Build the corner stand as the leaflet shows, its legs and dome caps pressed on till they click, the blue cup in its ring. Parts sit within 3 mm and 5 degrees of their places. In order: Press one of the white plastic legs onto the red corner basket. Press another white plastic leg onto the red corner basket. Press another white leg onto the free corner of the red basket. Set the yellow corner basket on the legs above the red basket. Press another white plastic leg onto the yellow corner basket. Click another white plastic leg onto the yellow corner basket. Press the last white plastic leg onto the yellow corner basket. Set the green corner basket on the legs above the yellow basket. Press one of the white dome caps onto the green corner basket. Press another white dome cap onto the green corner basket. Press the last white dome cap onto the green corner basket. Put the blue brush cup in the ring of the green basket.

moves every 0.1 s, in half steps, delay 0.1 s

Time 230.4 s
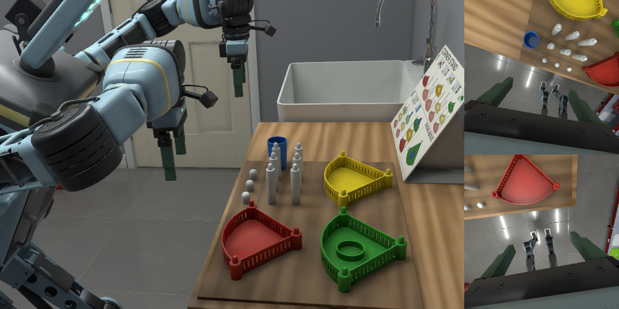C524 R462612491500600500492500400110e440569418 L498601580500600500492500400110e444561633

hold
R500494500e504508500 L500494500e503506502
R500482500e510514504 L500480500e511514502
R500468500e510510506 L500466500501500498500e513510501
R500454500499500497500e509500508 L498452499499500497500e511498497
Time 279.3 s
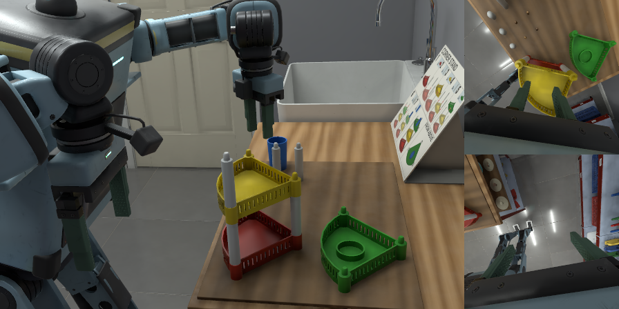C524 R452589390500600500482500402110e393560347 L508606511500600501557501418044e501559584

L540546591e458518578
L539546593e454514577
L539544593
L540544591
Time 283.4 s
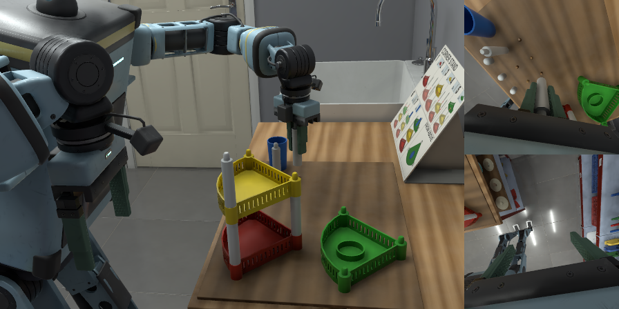C524 R452589390500600500482500402110e393560347 L530630539501600501557500418021e488572606

L488448405502500501500
L489448404e544476426
L488448403e539472423
L488448403
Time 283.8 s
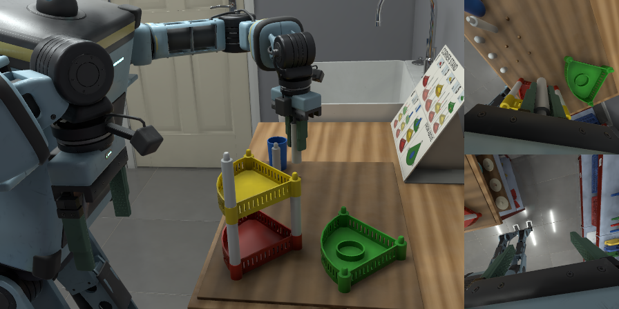C524 R452589390500600500482500402110e393560347 L527618518500600501557501418021e498568591

L488454403
L487462404
L489478420
L492498441
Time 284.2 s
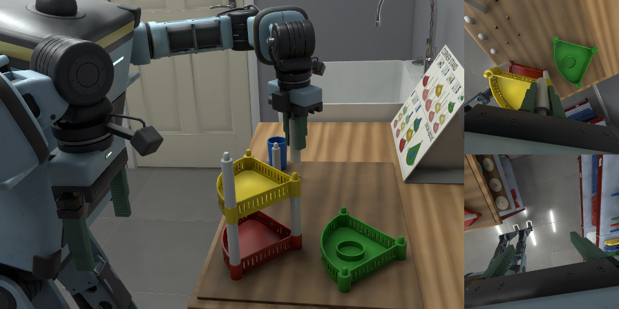C524 R452589390500600500482500402110e393560347 L524609495500600501557501418021e505563569

L497506470
hold
hold
hold
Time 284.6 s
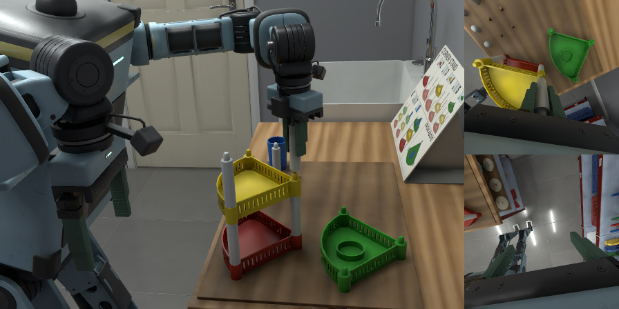C524 R452589390500600500482500402110e393560347 L524609492500600501557501418021e506563565

hold
L499504502500502500500
L499510502
L499516502
L500518500
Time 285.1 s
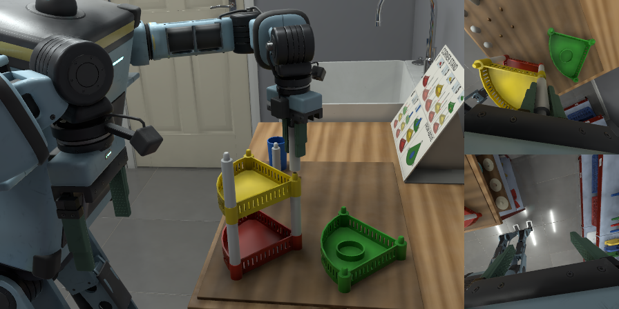C524 R452589390500600500482500402110e393560347 L523610492500600501556501417021e506564566

L500520500
L500520500
L500520500
L500518500
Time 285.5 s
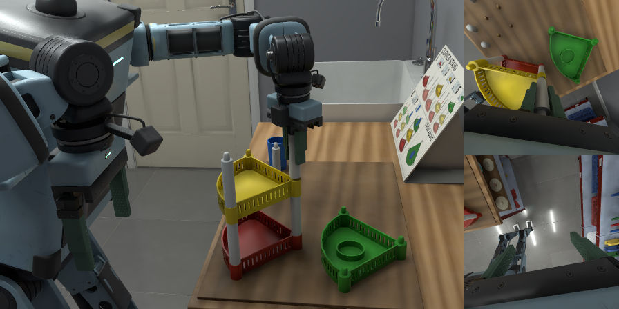C524 R452589390500600500482500402110e393560347 L523615492500600501556501417021e506566566

L500520500
L500526500
hold
hold
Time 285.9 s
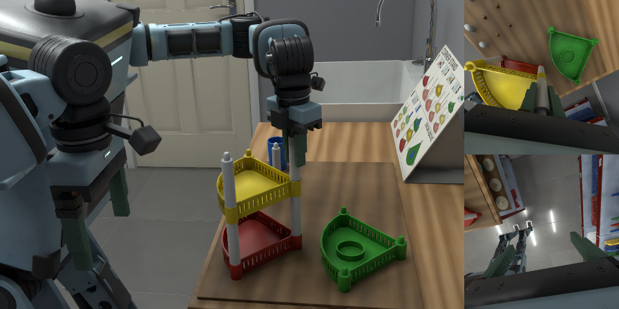C524 R452589390500600500482500402110e393559347 L523615492501600501557500417021e506566566

hold
L499512502
L499502502500500500523
L500500500
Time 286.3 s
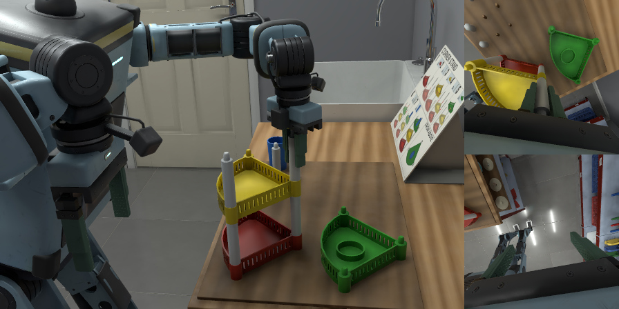C524 R452590390500600500482500402110e393560347 L523615492500600500557500417021e506567566

hold
hold
hold
hold
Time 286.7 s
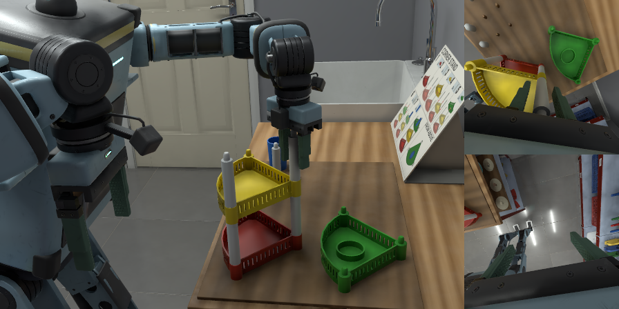C524 R452589390500600500482500402110e393560347 L523615492500600500556500417044e506567566

L500474500
L501444503
L499418509
L500408519
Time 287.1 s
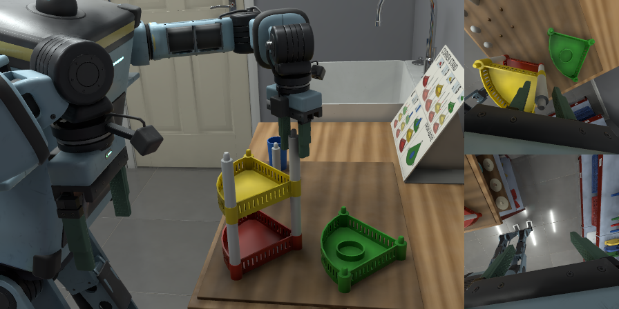C524 R452589390500600500482500402110e393560347 L523605492500600500556500417044e506561567

L499412539e491446530
L497430564e482440555
L496470585e477466578
L495510596
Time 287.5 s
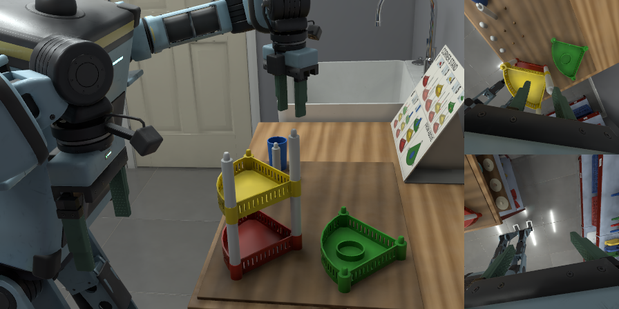C524 R452589390500600500482500402110e393559347 L523590502501600500556500417044e504552573

L495540596
L496552589
L495562587
L495562587
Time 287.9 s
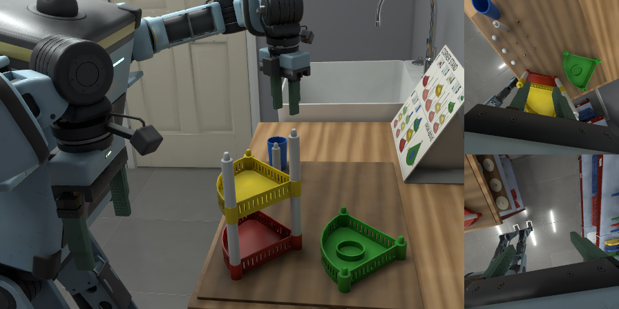C524 R452589390500600500482500402110e393560347 L522599523501600500556500417044e497556592

L496560585
L496562585
L496562585e445518562
L496562585e442520558
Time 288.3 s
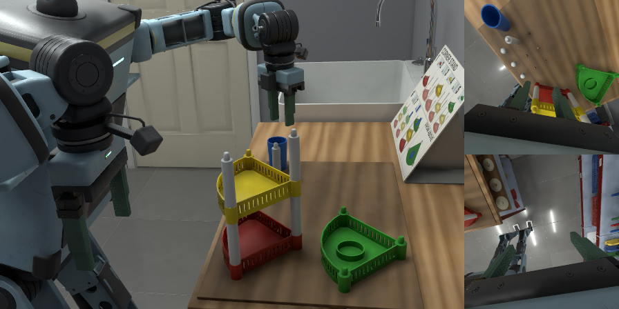C524 R452589390500600500482500402110e393560347 L521613542501600501556500417044e487563608

L496560585e441524553
L494564586e440522550
L496558585
L496558582
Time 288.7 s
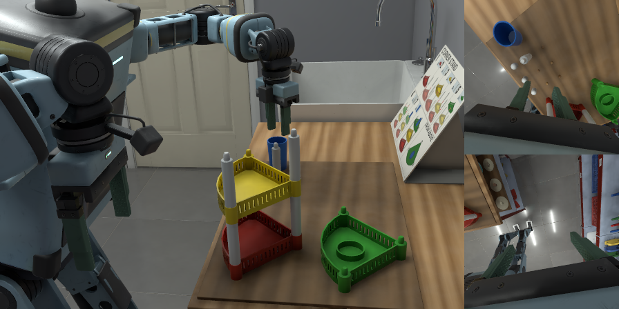C524 R452589390500600500482500402110e393559347 L520626561500600501556500417044e474567620

L498548567
L500536549
L500520526
L499506509
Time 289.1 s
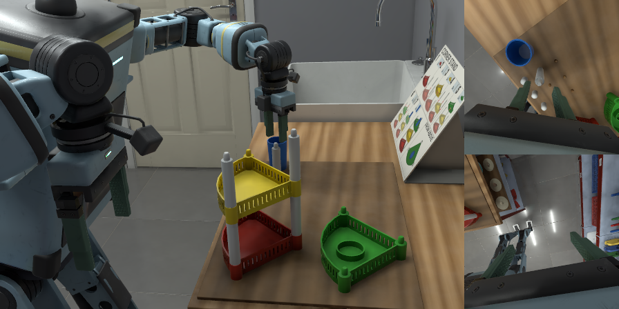C524 R452589390500600500482500402110e393560347 L519636574500600501556501417044e464569627

hold
hold
hold
L500524500
L498550499
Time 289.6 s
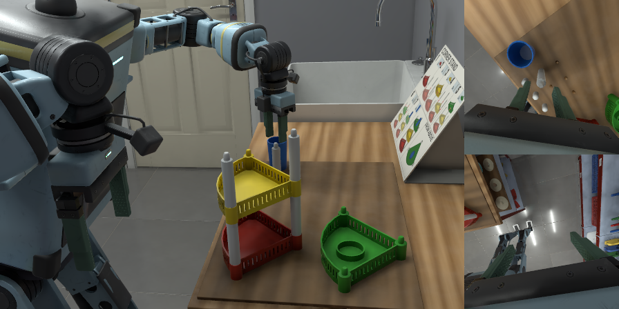C524 R452589390500600500482500402110e393559347 L519637574501600501556501417044e464569626

L498572499
L500582500498500499500
L500574500
L500552500
